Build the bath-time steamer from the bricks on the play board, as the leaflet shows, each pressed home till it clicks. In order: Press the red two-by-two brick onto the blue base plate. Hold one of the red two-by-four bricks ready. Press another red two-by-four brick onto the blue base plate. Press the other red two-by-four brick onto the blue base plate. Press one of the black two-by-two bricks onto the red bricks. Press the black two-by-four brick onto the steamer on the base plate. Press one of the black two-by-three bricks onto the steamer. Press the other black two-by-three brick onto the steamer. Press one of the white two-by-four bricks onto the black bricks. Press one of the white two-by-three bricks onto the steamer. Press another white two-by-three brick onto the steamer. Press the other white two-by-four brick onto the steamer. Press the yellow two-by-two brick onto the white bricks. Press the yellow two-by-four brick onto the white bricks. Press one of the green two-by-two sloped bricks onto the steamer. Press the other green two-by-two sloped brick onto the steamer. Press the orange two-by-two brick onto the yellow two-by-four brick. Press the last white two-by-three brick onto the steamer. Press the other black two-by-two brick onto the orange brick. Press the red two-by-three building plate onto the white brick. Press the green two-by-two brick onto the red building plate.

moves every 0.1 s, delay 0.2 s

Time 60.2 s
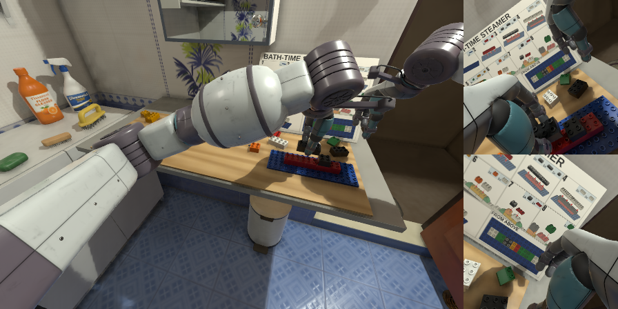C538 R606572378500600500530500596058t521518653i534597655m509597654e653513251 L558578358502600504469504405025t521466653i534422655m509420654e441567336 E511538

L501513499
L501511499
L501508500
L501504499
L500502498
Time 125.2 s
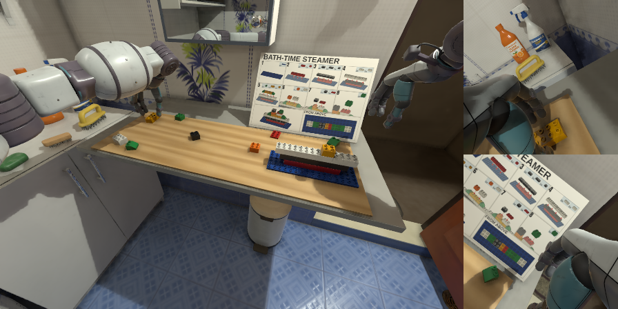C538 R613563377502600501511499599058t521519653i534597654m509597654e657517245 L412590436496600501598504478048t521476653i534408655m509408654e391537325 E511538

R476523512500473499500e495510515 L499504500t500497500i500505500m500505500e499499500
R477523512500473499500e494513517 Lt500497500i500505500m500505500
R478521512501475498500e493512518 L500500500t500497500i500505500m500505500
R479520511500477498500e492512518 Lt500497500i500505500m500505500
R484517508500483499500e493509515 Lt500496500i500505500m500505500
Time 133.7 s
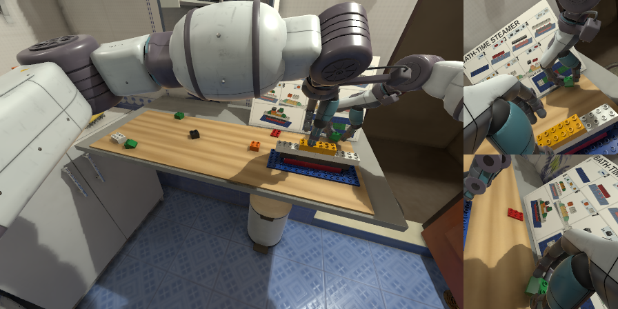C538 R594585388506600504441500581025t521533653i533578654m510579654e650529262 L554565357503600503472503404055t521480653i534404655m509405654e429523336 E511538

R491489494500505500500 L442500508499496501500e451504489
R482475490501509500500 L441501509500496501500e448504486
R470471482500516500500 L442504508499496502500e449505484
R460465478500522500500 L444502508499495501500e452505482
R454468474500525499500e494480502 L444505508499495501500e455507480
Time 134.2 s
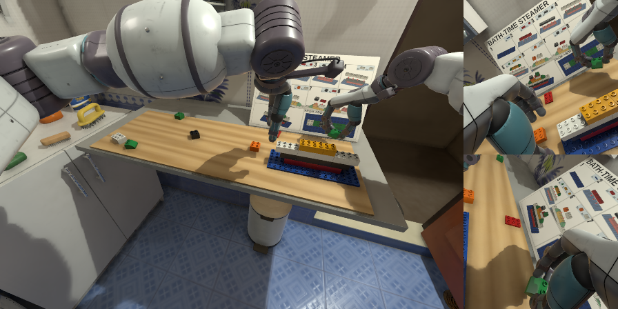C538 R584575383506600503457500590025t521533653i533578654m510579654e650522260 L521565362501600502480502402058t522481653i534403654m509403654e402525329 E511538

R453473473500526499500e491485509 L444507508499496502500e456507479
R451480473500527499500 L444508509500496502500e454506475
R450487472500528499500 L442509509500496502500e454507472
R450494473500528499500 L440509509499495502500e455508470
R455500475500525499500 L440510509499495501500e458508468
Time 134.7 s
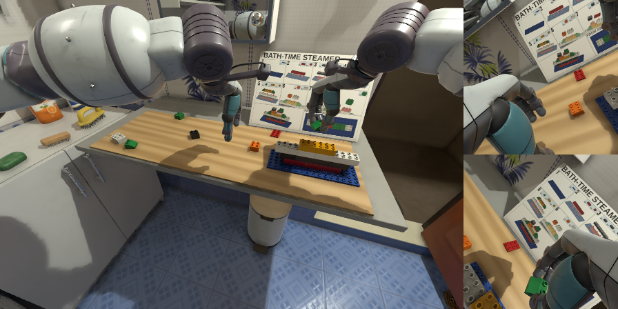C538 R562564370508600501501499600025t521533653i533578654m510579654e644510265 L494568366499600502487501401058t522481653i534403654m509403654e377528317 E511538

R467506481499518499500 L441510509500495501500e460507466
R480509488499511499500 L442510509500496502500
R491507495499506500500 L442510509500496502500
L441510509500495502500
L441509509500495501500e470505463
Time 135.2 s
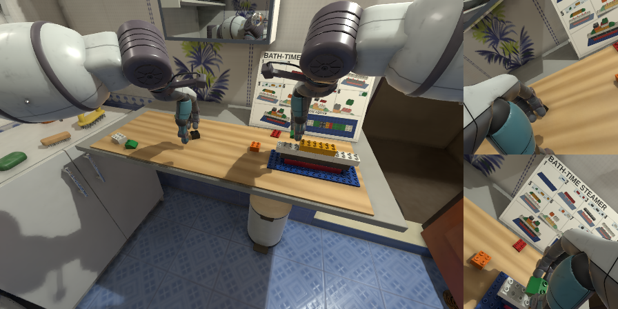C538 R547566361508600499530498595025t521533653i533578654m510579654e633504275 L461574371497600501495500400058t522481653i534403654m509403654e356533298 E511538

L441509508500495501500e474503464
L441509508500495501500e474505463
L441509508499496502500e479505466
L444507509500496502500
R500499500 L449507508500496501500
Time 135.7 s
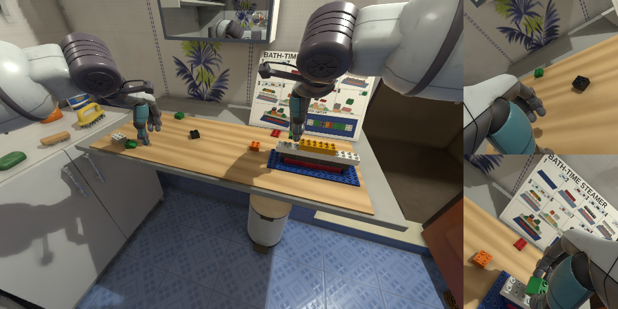C538 R547566361508600498530499595025t521533653i533578654m510579654e633504275 L429578375494600499504500400058t522481653i534403654m509403654e341536279 E511538

L462508505500497501500
L477504504
L490502502
L497501500500499500500
hold
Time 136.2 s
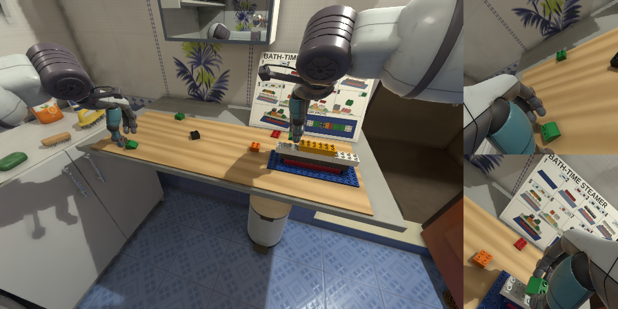C538 R547567361508600498530499595025t521533653i533578654m510579654e633504275 L412582378493600499508500400058t522481653i534403654m509403654e337538269 E511538

hold
hold
hold
R500499499m498483492
R499499498
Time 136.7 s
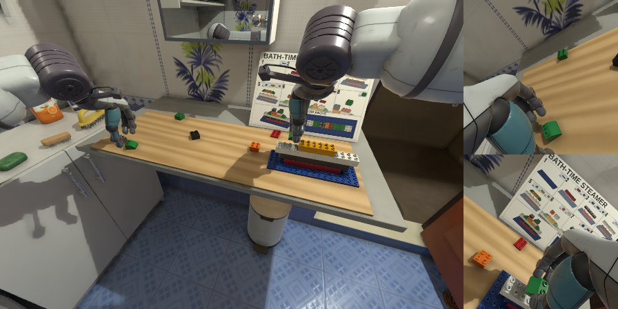C538 R547567361508600498530499595025t521533653i533578654m510579654e633504275 L411582378493600499509500400058t522481653i534403654m509403654e337538269 E511538

R499499499
hold
hold
R501506500500499501500 L500506506t500498500i500501500m500501500
R501511499499498501500 L499513510t500495500i500504500m500504500
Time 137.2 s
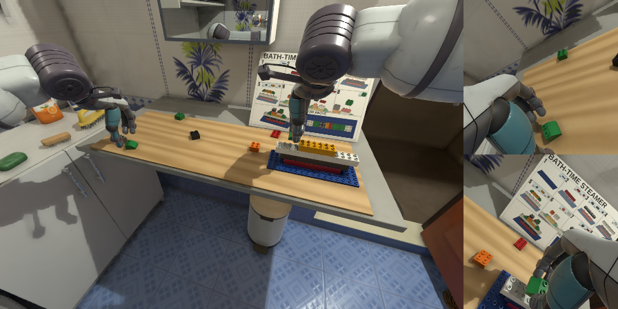C538 R546566360508600498530499595025t521533653i533578654m509578654e633504275 L412582378493600499509500400058t522481653i534403654m509403654e337538269 E511538

R502514499499499501500 L499519510500499500500t500495500i500505500m500505500
R501513500 L499520508t500496500i500505500m500505500
R501511500 L500516504t500496500i500504500m500505500
R501508500 L500510501i500504500m500505500
R501505500 L500505500t500497500i500504500m500505500
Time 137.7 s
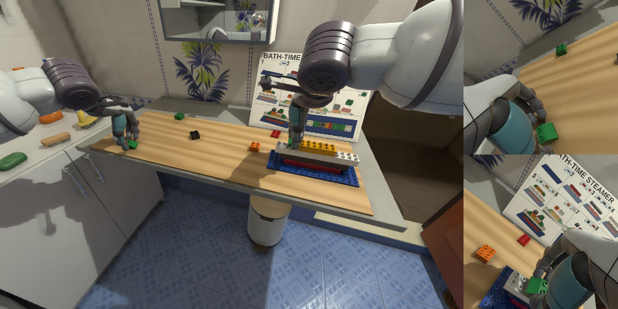C538 R547572360507600498529500596025t521533653i533578654m509578654e635508275 L411590382493600499510500400046t522476653i534409654m509409654e338540271 E511538

R501502501 L500502500t500497500i500504500m500505500
R501502502 Lt499496500i500504500m500505500
R501503502 Lt499496500i500504500m500505500
R501507501 Lt500496500i500504500m500505500
R500511500 Lt500496500i500504500m500505500
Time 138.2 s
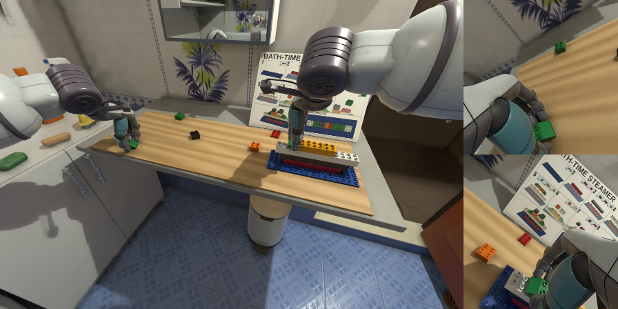C538 R547573361507600498529500596025t521533653i533578654m509578653e635509276 L411592382493600499510500400034t521470653i534415654m509417654e338540272 E511538

R500516500 Lt500496500i500504500m500505500
R501518500 L501500501t500501500i500504500m500499500
R501518500t504534488m499485494 L501497501t501487497i499505499m499506497
R501518500 L501494502t503473492i498510497m499512495
L500492502t504463487i498515495m499517493
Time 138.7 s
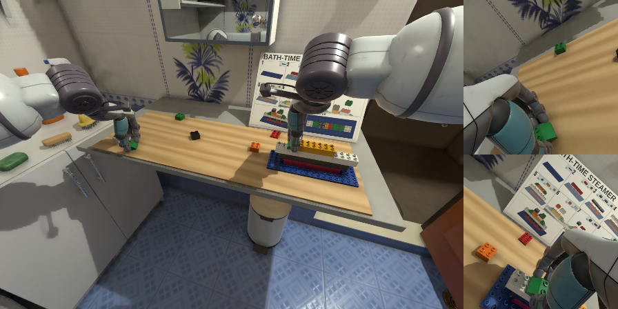C538 R547575361507600499529499596025t521533652i533578654m509578653e635510277 L411591382493600500510500400028t521469653i534420655m509421654e338540272 E511538

L500491502t504465488
R501518500 L500494502i498517494m499518492
L501499503
hold
hold
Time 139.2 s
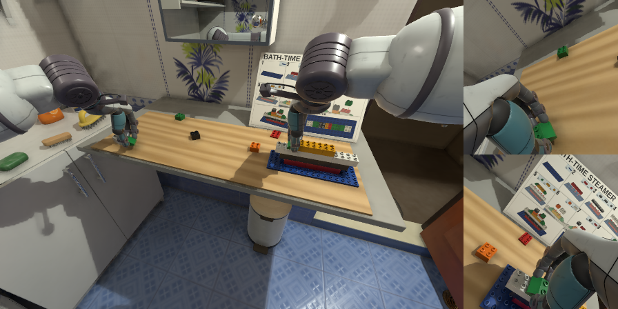C538 R547575361507600499529499596025t521533652i533578654m509578653e635510277 L411587382493600500510500400025t522466653i534420654m510421654e338540272 E511538

hold
hold
L501502503
L501503504
hold
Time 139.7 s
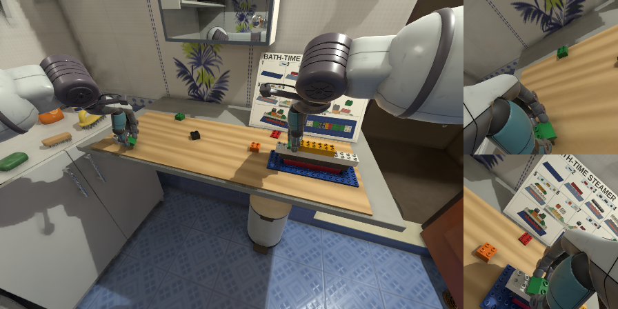C538 R547575361507600499529499596025t521533652i533578654m509578653e635510277 L411587382493600500510500400025t522466653i534420654m510421654e338540273 E511538

hold
hold
R501510500t502521495i499490497m499491497e500501500 L508499501
R501503500t500504500i500498500m500498500e500496499 L518497499500501500500e504495510
R501501501t500499500i499500500m500499500 L535495495500503501500
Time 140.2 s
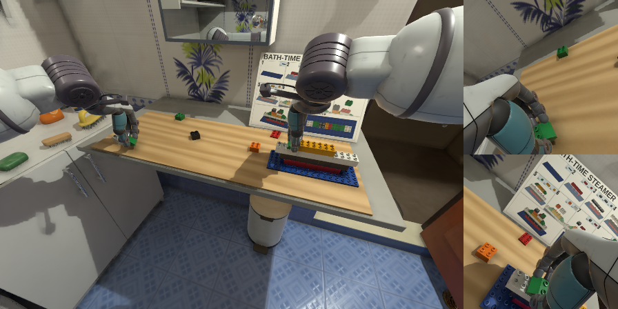C538 R547574361507600498529500596025t521533652i533579654m509579653e635509276 L412587383493600500510500400025t522466653i534420654m510421654e338540273 E511538

R501501500i500501500m500501500 L549491491500504500500
R501500499t500500499 L558491489500504500500
R501498500i500501500m500501500 L561491489500505500500e523493535
R500487500t500497500i500504500m500504500 L562490489500505500500e525492536
R501475501t500493500i500510500m500509500 L562488488500505500500e528492537
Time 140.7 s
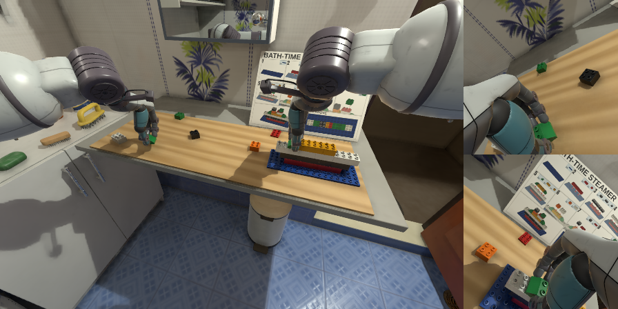C538 R547573360507600498529500596031t521529652i533581654m509580654e635508275 L441582377493600500502501400025t522466653i534420654m510421654e346537286 E511538

R506470502t500490501i501512500m500512501 L562489487499505500500e531493538
R514474504t500490501i501512500m500512501 L562489488499505500500e536492539
R528477508500500501500t500495500 L563488489499505500500e540491539
R541479512501500502500t500498500i500504500m500505500 L563488489500505500500e541492537
R549482514501500502500m500502500 L562488488500505500500e544492535
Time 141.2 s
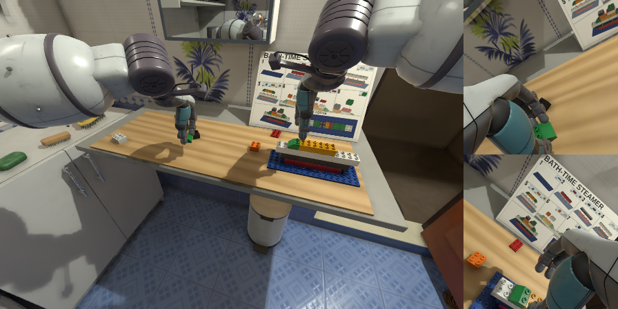C538 R553560362507600498529500596056t521519653i534596654m509595654e638503270 L472576371493600500494500400025t522466653i534420654m510421654e364532307 E511538

R551482514501500502500 L562488488500505500500e546490533
R550483515 L562489488500505499500e550489531
R551486515500500502500 L562490488500505499500e550489528
R551487515 L561490489500505500500e554490526
R551488515501500502500 L562491488500504500500e554489523
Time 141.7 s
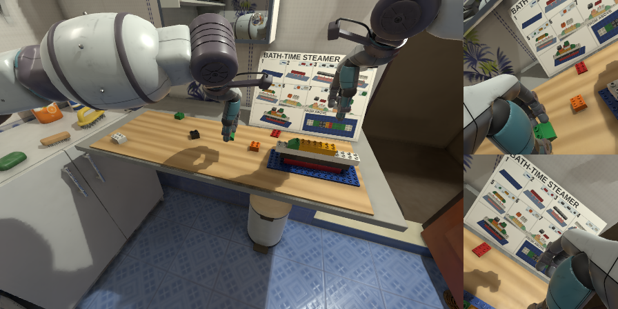C538 R580550370503600498528501596058t521518653i534597654m509597654e647506258 L505570365493600501485500401025t522466653i534420654m510421654e390527324 E511538

R549489514 L562492488500505500500e555490520
R545490512501500501500 L562492488500505499500e556493517
R533493509 L561495488500505499500e557495514
R519494506 L562496488501505499500e557495511
R508497503501501500500 L561498488501505499500e557496508
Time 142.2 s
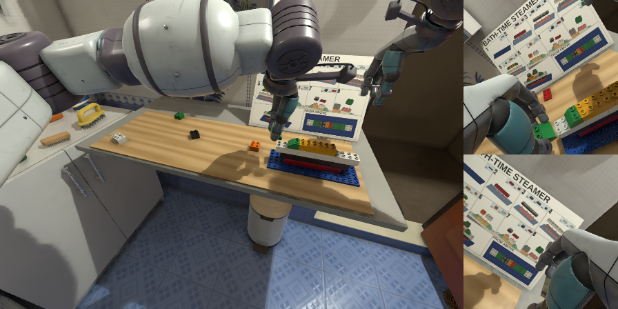C538 R604544377500600499528501596058t521518653i534597654m509597654e651509252 L539565358493600501476499403025t522466653i534420654m510421654e420522334 E511538

L561500488500505499500e557497505
L559501489500505499500e554497502
L553504489501504500500
L538507492501503500500
L523509496
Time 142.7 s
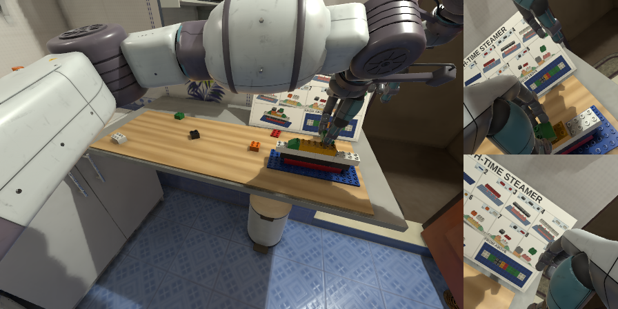C538 R606543378500600500529500596058t521518653i534597654m509597654e652509252 L571565352493600502468500405025t522466653i534420654m510421654e450520337 E511538

L510506500
hold
L499500500500501499500
hold
hold
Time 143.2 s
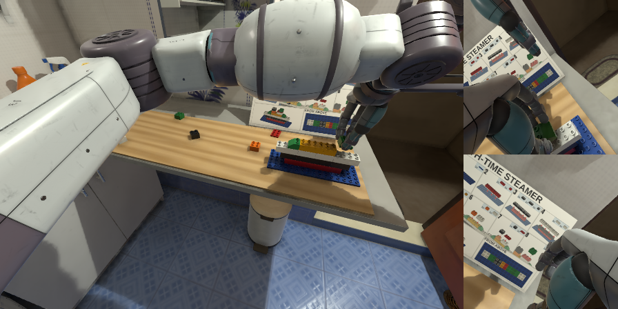C538 R606543378500600500529500596058t521518653i534597654m509597654e652509252 L577568351493600502466500406025t522466653i534420654m510421654e456522337 E511538

hold
hold
L500499499
L499499498
hold
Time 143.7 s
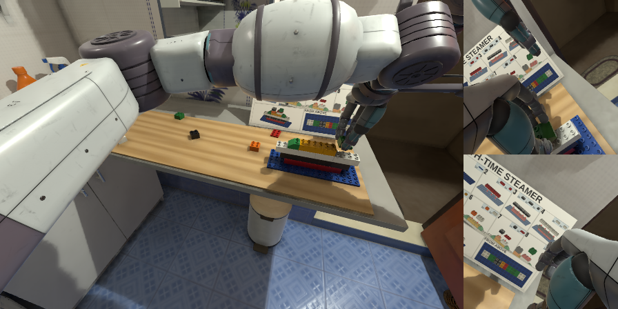C538 R606543378500600500529500596058t521518653i534597654m509597654e652509252 L577567351494600502466500406025t522466653i534420654m510421654e456522337 E511538

L500500500
hold
hold
Ri500501500
Rt500495501i498508502m499491496
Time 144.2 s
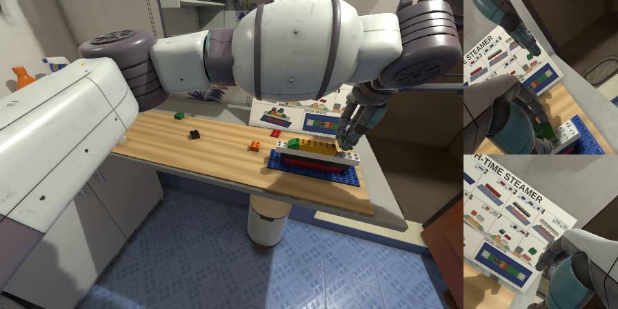C538 R606543378500600500529500596058t521518653i534597654m509597654e652509252 L577567350494600502466500406025t522466653i534420654m510421654e456522337 E511538

Rt500484502i494519502m498469479
Rt501477500i494526499m499460455
Rt501477498i491521496m500471449
Rt500483497i493513496m501491468
Rt500491498m501497488
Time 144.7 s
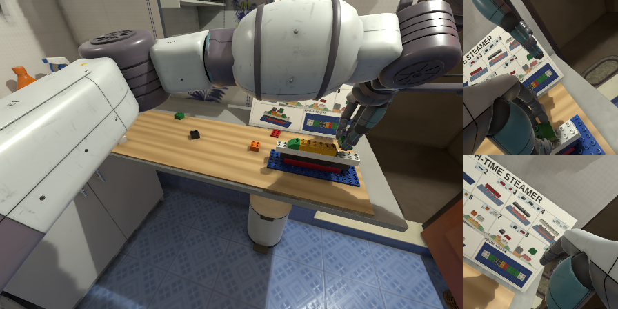C538 R606543378500600500529500596078t522492653i525626654m508555603e652509252 L577567350494600502466500406025t522466653i534420654m510421654e456522337 E511538

Rm501500494
hold
hold
Rm500500499
hold
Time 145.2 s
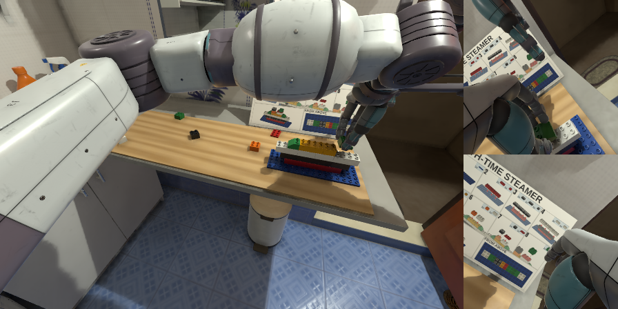C538 R606543378500600500529500596085t521486652i522630652m509555594e652509252 L577567350494600502466500406025t522466653i534420654m510421654e456522337 E511538

hold
L500505501
L500510501499500499500t503465487m498517493
L500513501e497505501
L499512501
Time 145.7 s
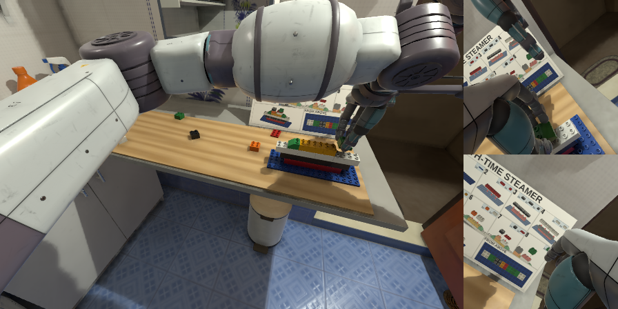C538 R606543378500600500529500596085t521486652i522630652m509555593e652509252 L577569351494600502466500406025t521466653i534420654m509421654e456523337 E511538

L499510501
L498508501
L498506500
L498504499
L498504498
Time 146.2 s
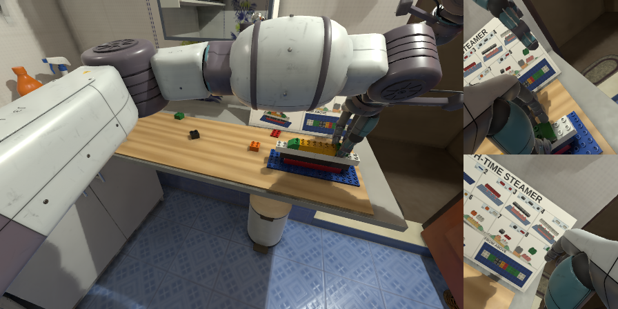C538 R606543378500600500529500596085t521486652i522630652m509555593e652509252 L577574351495600502466500406025t521466653i534420654m509421654e455525337 E511538

L498504498
L499508499
L499512501
L499516501499500501500
L499518501
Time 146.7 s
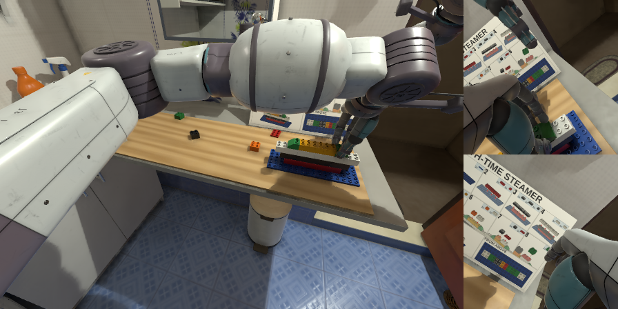C538 R606543378500600500529500596085t521486652i522630652m509555593e652509252 L577575351495600502466500406025t521466653i534420654m509421654e455526338 E511538

L499518501
L499518501
hold
hold
hold
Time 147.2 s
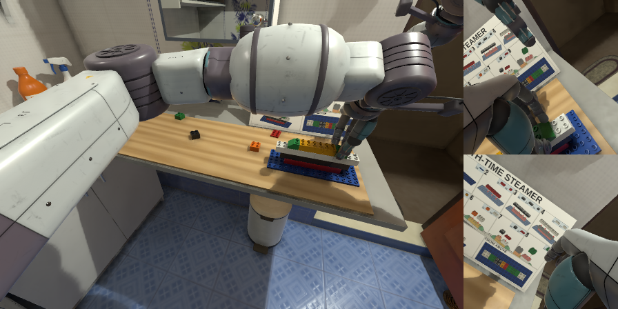C538 R606543378500600500529500596085t521486652i522630652m509555593e652509252 L577575351495600502466501406025t520466652i534420654m508421654e455527338 E511538

hold
hold
hold
hold
hold
